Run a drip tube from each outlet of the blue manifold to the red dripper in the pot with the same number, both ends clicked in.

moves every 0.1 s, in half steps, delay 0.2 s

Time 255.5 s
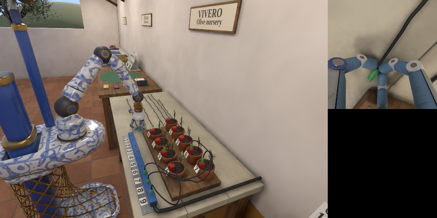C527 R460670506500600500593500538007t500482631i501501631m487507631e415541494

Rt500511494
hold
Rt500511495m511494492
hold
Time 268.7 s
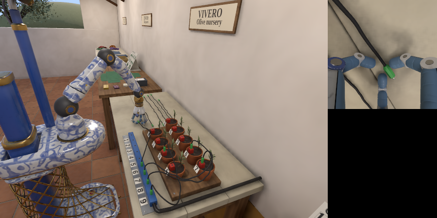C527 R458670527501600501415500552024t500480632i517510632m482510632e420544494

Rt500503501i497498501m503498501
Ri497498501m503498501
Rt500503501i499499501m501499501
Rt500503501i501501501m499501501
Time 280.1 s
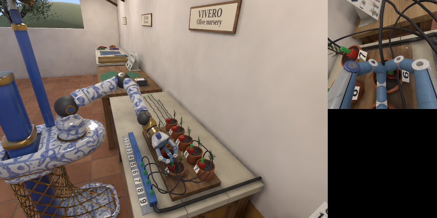C527 R514639395559552438433574498000t500499631i510505632m491502631e438579500

R487482512t500479501i510508501m490508503
R482480519t500493500i505504501
R480470524t500500499i501501501
R479456526t500503500
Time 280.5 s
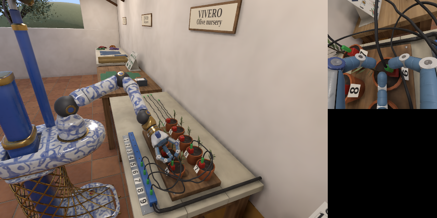C527 R513637397559552438433574498031t500474633i520512632m481511632e435576502

R482436525501506503500i499499500
R487422527502512505500
R491434540505518510500e436322392
R492450555505524515500e446354377
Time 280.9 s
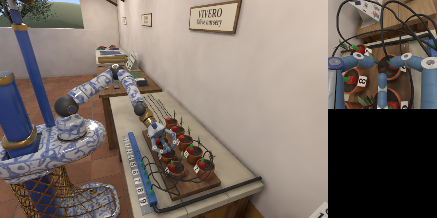C527 R508623403555553436432573502031t500477632i520512633m480512633e425554499

R490462571510538519500e473418402
R485478597519558524500e513480443
R479494618529572530500m501500500e550526481
R478504626536580529500
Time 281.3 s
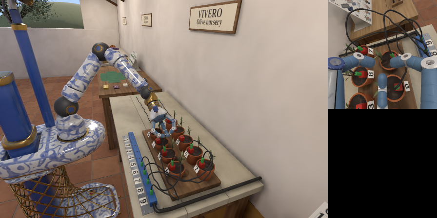C527 R506615416534561429427565522031t500477633i520512633m480512633e419534479

R478506624542580520500
R477506622545580511500
R475504617544578502500
R475504617541578492500
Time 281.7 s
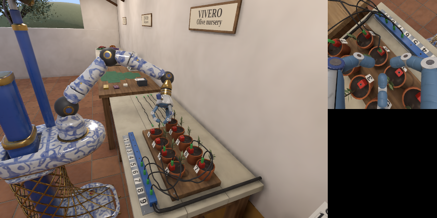C527 R500615443483582445448540575030t500477633i520512633m480512632e433545478

R473502616537578482500
R471500615530576473500
R470500617523576468500e435450520
R471500622514576464500
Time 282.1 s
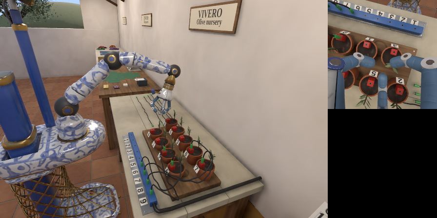C527 R493615473474596488510515598030t500477633i520512633m480512632e429541476

R471504622505574465500
R470512619497574473500
R473528610496572481500
R480556593497566490500
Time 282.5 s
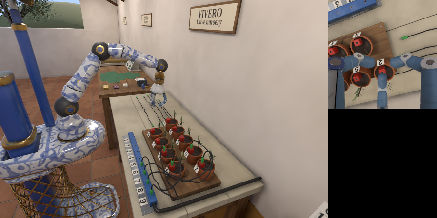C527 R488616497494600501558503582030t500477633i520512633m480512632e413533485

R485584567500558496500
R492606538501546498500e505546553
R496610516500532500500
R499598504500516500500
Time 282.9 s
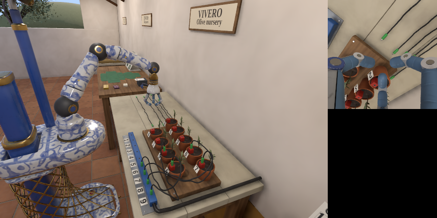C527 R484630516500600500589500546030t500477633i520512633m480512632e411541497

R499576497503506499500
R499550497
R501528498
R500512500500500500500
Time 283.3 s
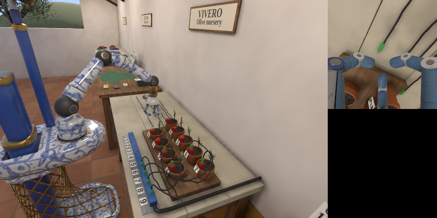C527 R484650517500600500594500535030t500477633i520512633m480512632e414548502

R500502500
hold
hold
R500516504
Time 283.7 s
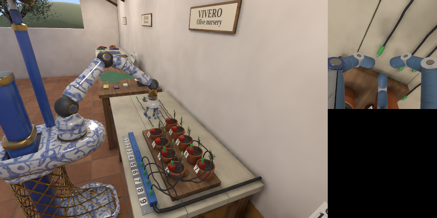C527 R484652517500600500594500535030t500477633i520512633m480512632e415549502

R499534508
R498548512
R498554512
R499550508
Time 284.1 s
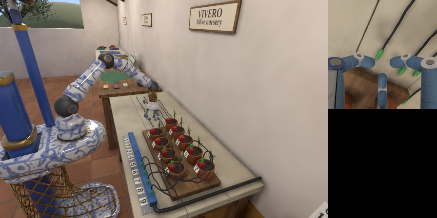C527 R484659519500600500594500535030t500477633i520512633m480512632e417552504

R501542503
R500534500e506522511
R500526500
R498514499
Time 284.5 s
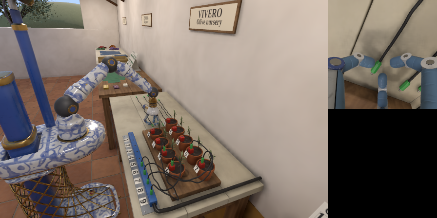C527 R484669520500600500594500535030t500477633i520512633m480512632e419558506

R498506499
Rt500504501i497498501m503497501
hold
Ri497498501m503497501
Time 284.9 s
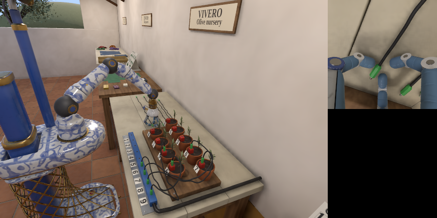C527 R484670520500600500594500535029t500478632i519511632m481511632e419559507

Rt500503500i496498500m504498500
Rt500503500i496498500m504498500
Ri496498501m504498501
Rt500498501i497498501m499500501
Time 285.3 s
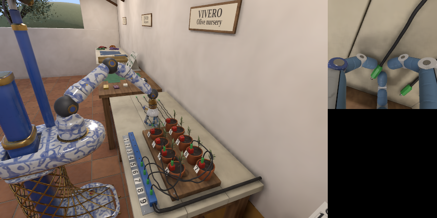C527 R483670520500600500594500535019t500482632i515509632m486508632e419559507

Ri497498501
Ri496498501
Ri497498501
Ri497498501
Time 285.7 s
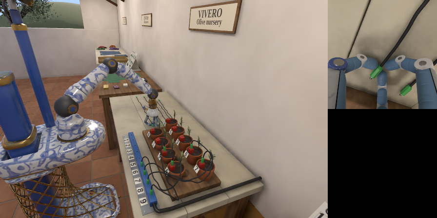C527 R483670520500600500594500535015t500482632i511506632m486508632e419559507

Ri497498501
Ri497498501
Ri496498501
Ri496498501
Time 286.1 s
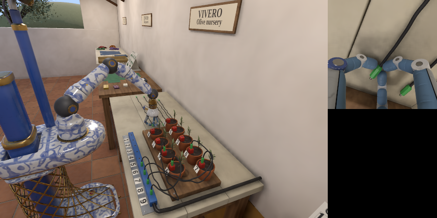C527 R483670520500600501594500535013t500482632i507504632m486508632e419559507

Ri496498501
Ri497498501
Ri497498501
Rt500505498i496497496m505498497
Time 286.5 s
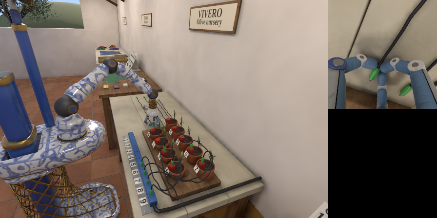C527 R483670520500600500594500535009t500482632i502502632m486508632e419559507

Rt500509496i491495492m511494493
Rt500513493i487492487m516492489
Rm513493491
Rt500511494
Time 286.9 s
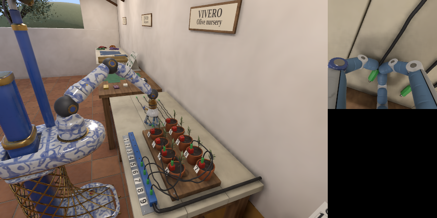C527 R483670520500600500594500535003t500484631i501501630m490506629e419559507

hold
Rt500511494
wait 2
R502486501
R500464500
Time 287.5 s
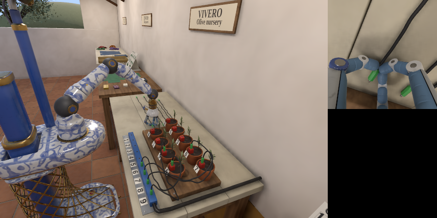C527 R483670520500600500594500535003t500485631i501501630m491506630e419559507

R495436496t500508496i490493492m508495495
R487420489
R464428471500508500500i489493491m509494494
R439444453500518500500t500510494i488492489m511493492
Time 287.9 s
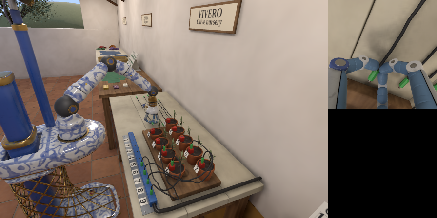C527 R483660519500600501594500535003t500485632i501502631m491506630e415551504

R418462439500530500500t500512493i486491487m512493490e434434471
R406476426504544501500i485490486m513492490e435436462
R408484416514550503500
R422484408525552503500
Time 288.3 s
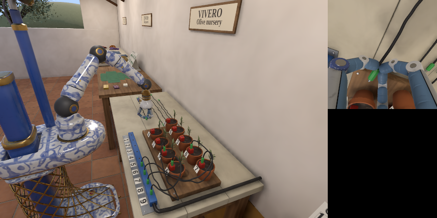C527 R468650508501600502598499518002t500486632i501502632m491506631e401535496

R457486405534550500500t500512492
R496488402538546495500m513492489
R533490397539544493500t500511493i486491488m511493491e533484418
R552490391537544488500t500509495i489492491m509494494e545500442
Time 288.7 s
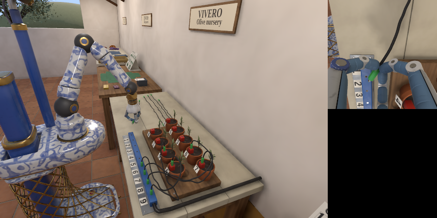C527 R455646489506597523598499479002t500486632i501502632m491506631e400522472

R556492387534544485500e553508452
R549492382533544481500t500511494i487491489m511493492e562516455
R544494380533544476500t500512492i486491486m512492490e569526454
R542498379532546473500t500513491i484490484m514492488e580536447
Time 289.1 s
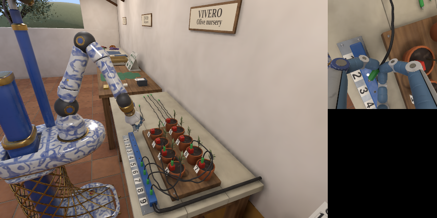C527 R466644465526586544585500448003t500485633i501502633m491506632e411524461

R542502383530546471500e587550439
R542506390527544468500t500513491
R539508410520534471500
R530510432512522479500
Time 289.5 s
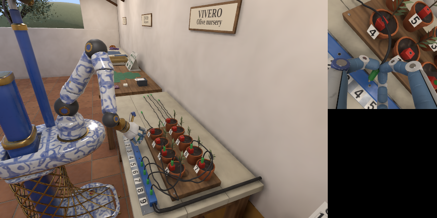C527 R476643439559565548562501422002t500486633i501502633m491506632e430534447

R512512457507514488500
R497512475503508493500t500512493i486491487m512493491
R492512482t500510494i488492489m510494492
R496514483
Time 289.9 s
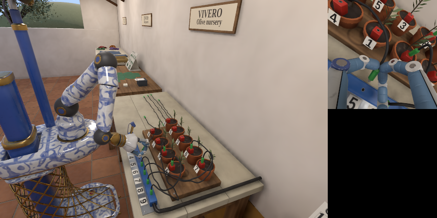C527 R481645425574552542549500413002t500486633i501502633m491506632e438542438

R500508489
hold
R500500500
hold
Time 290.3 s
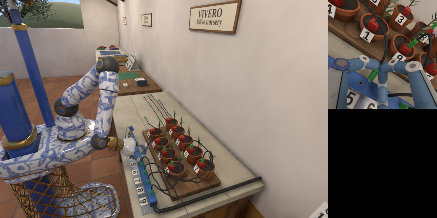C527 R480647422575552542549500413002t500486633i501502633m491506632e439544436

R497502501t500511493i486490487m512492491
R491506507t500516488i481488479m517489484
R487514512502500501500i480487478m518489483
R488518508t500517488
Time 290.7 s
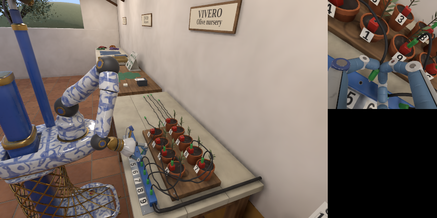C527 R480647422575552542549500413002t500486633i501502633m491506632e440545436

R492520503
R497520501
R502520501
R499516497
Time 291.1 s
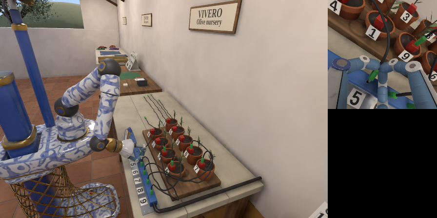C527 R478651424575552542549500413002t500486633i501502633m491506632e442548435

R495510496
R491504495t500517487i479486477m519488482
R486502492t500519485i477485473m521487478
R482504491t500521483i475484469m523486475
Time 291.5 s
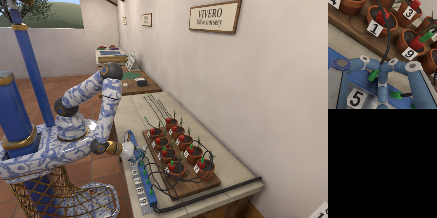C527 R478654423575551542549500413002t500486633i501502633m491506632e444550434

R481506488t500522482i474484467m524485473e507512494
R479510488i474484468e508516490
R481514488
R485520488
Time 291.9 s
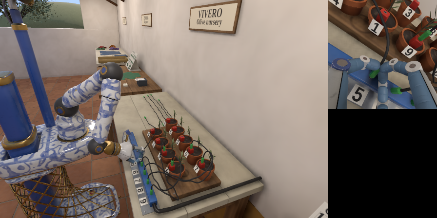C527 R475653422575551542549500413001t500487632i501502632m492506632e444551433

R488528491m524485474
R493526497t500520484i476487472m523487477
R493526502i476487473
R501500498500500500500i476486472m523487476
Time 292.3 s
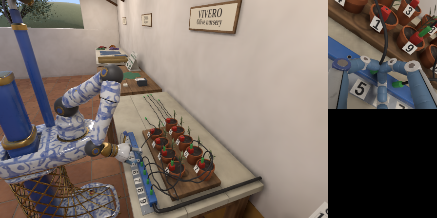C527 R474654421575550543549501413000t500488632i501500631m492504631e445552431

Ri475486471
Ri476487473m522487477
Ri476487472m523487476
R501504498
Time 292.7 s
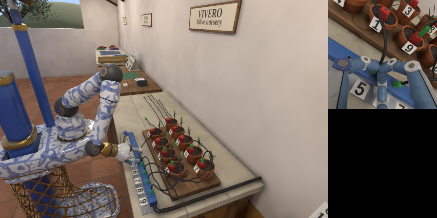C527 R474653421575550543549501413000t500488632i500500631m492504631e444552431

R501502498t500520483i475486471m524487475
R500500500t500521483i475486470
R502498501
R502496501
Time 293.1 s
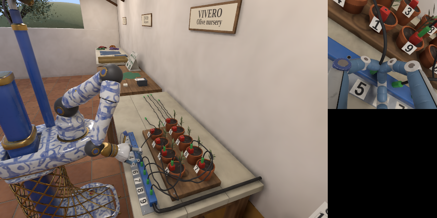C527 R474653421575550543549501413000t500488632i500500631m492504631e444551431

R500494500m524487474
R500492500
hold
Rt500521482
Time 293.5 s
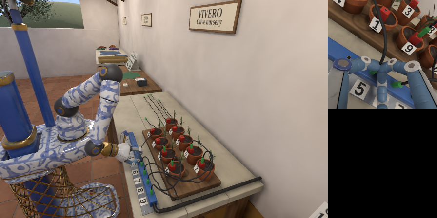C527 R474653421575550543549501413000t500489632i500500632m492504631e444551431

hold
hold
R498508499m525486474
R498520499m524486474
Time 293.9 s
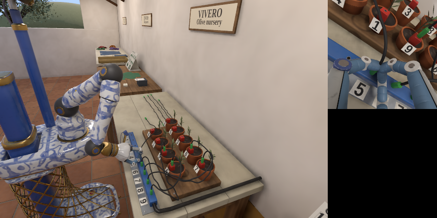C527 R474653421575550543549501413000t500489632i500500632m492504631e444551431

R498510499t500514489i484491481m517490483
R501500498t500500496i503502495m502499495
R500496500t500490501i518511501m490506501
R496494499t500488502i521512502m489507502
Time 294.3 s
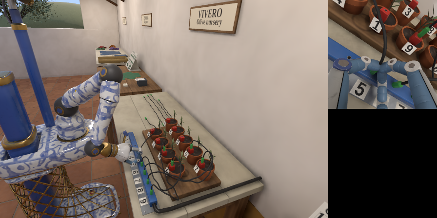C527 R474653421575550543549501413000t500488632i501501631m491504631e444551431

R486486491t500489501i520511502
R480480486t500495500i509505501
R477468483t500500499i502501501
R480456486i498499501
